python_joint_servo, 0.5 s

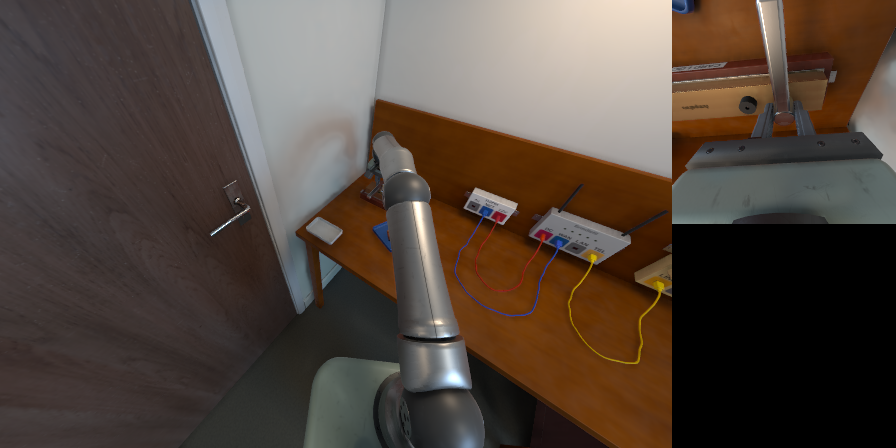R joints -8 64 -8 44 -2 61 39, 796 40 844, 21 -13 -97, 53 85 0, 28. Torso joints 449. Camera 11 158 1458, 66 7 -75, 10 -99 0
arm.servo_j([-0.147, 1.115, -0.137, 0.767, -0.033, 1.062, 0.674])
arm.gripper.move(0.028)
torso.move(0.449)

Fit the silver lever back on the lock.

arm.servo_j([-0.146, 1.149, -0.137, 0.761, -0.031, 1.039, 0.678])
arm.gripper.move(0.000)
